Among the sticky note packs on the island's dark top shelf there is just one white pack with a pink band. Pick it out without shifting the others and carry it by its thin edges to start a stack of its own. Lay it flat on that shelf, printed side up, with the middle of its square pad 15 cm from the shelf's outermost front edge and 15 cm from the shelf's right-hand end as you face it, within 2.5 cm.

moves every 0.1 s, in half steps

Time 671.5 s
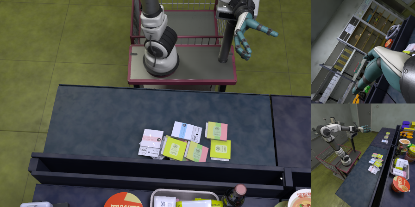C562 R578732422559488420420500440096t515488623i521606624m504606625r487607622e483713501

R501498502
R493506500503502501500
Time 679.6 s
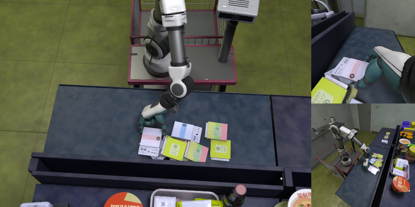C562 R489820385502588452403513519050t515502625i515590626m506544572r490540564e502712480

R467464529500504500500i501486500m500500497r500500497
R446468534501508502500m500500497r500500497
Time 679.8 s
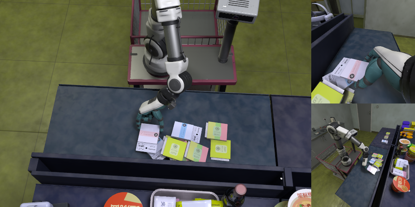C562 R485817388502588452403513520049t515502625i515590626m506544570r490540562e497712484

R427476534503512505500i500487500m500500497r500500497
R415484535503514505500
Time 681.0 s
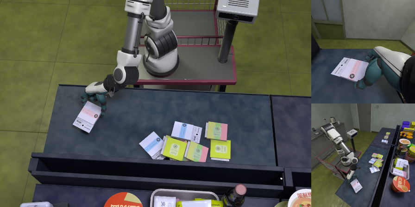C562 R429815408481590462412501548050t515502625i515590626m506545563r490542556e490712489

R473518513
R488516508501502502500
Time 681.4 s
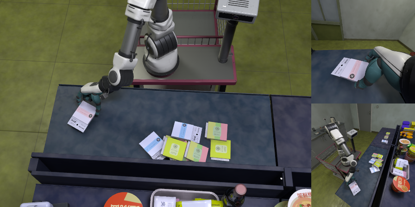C562 R425819410479590463414500550050t515502625i515590626m506545563r490542556e493712483

hold
hold
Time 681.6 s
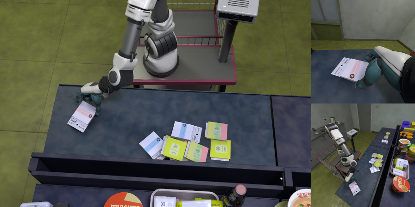C562 R425819410479590463414500550050t515502625i515590626m506545563r490542556e493712483

hold
R503496501
R504496499
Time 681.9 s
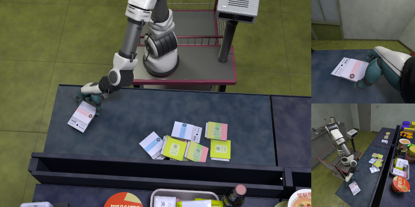C562 R425819410479590463414500550050t515502625i515590626m506545563r490542556e493712483

hold
hold
hold
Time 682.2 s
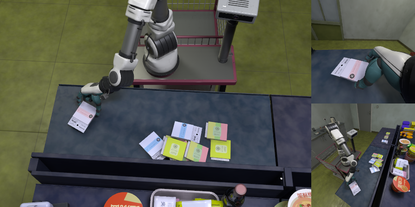C562 R425819410479590463414500550050t515502625i515590626m506545563r490542556e494712483

R501504502495500503500
R501512504493502507500
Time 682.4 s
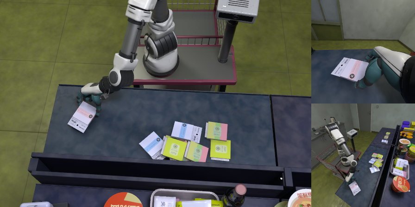C562 R425819410478590462414500550050t515502625i515590626m506545563r490542556e494712482

R502518506489502509500t499514500i501487500r500501500
R503518505489502509500
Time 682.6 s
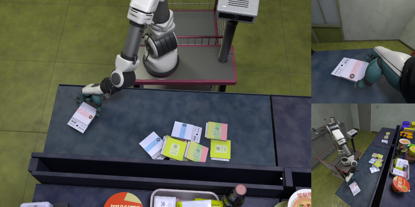C562 R424821410475588459414499551050t515502625i515590626m506545563r490543556e495712480

R503516505492502506500
R504512502497500502500
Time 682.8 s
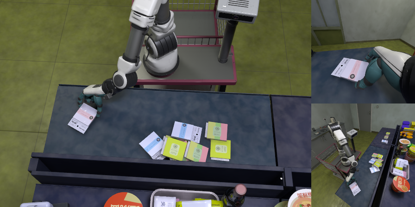C562 R425824410472586456414499552050t513502624i515590626m506545563r490543556e497713478

R501508502
R501504502
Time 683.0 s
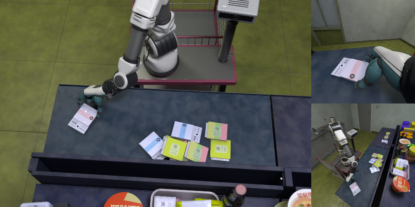C562 R425824410472586456414499551050t515502624i515590626m506545563r490543556e497713477

hold
hold
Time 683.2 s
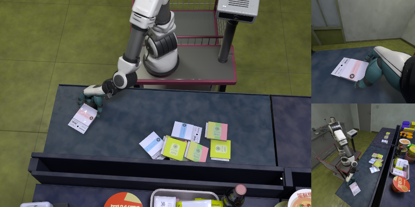C562 R425825410473586456414500551050t515502624i515590626m506545563r490543556e497713477

Rt500510501i501490501
R502502499503500501500t500503500i500497500
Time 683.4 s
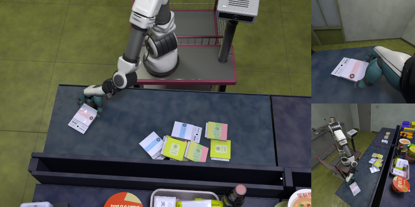C562 R425825410473586456414500551050t515502624i515590626m506545563r490543556e497713477

Rt500499500i500501500
R502500499t499497500i500503500
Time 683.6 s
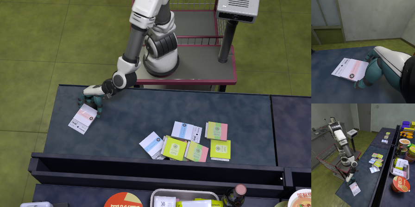C562 R425825410474586456414500551051t516501624i515591625m506545563r490543556e497713477

R503490501t499495500i500505500
R504478502t499492500i500508500m500499505r500498504
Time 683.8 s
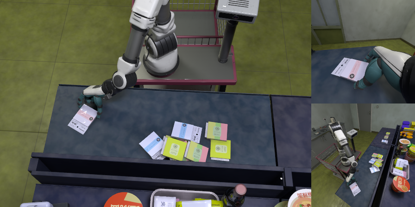C562 R425824410474586456414500551055t516499624i515594626m506545563r490543556e497713477

R504458507t499494500m500498507r500499505
R509440511t500498500i500503500m500498508r500499505
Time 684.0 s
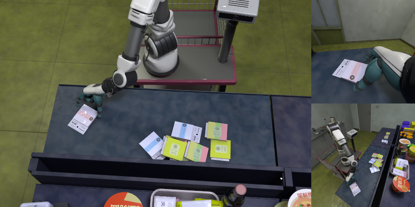C562 R425821410473586457414499551063t515493624i515600625m506544567r490542559e494712483

R518424519m500500506r500499505e418506615
R525416527i500499500m500501504r500499505e409516623
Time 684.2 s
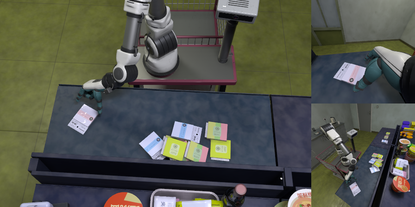C562 R426813412473586457414499551062t515494624i515600625m506543572r490542562e486712495

R527424533r500499504e425522607
R527438530e451522578
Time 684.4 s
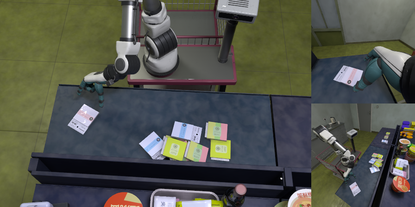C562 R429805415473586457414499551062t515494624i515599626m506544573r490541565e477715507

R523458523m500500501e470516549
R515472516e483510528
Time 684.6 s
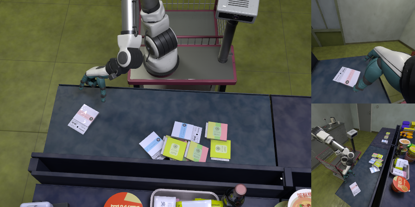C562 R431800417473586457414499551062t515494624i515599625m506544574r490541566e473717514

R508486509e493504512
Re498500501
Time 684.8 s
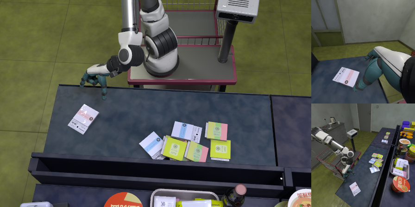C562 R432799418473586457414499551062t515494624i515599625m506544574r490541566e472718515

R502498503
hold
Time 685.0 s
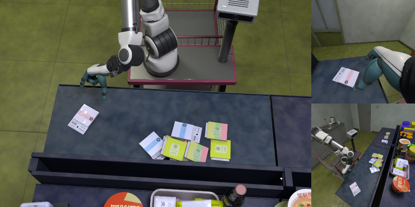C562 R432799418473586457414499551062t515494624i515599625m506544574r490541566e472718515

hold
hold
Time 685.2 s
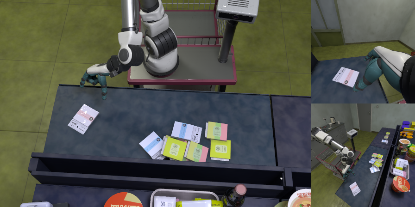C562 R432799418473586457414499551062t515494624i515599625m506544574r490541566e472718515

hold
hold
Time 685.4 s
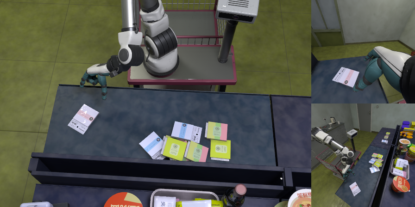C562 R432799418473586457414499551062t515494624i515599625m506544574r490541566e472718515

hold
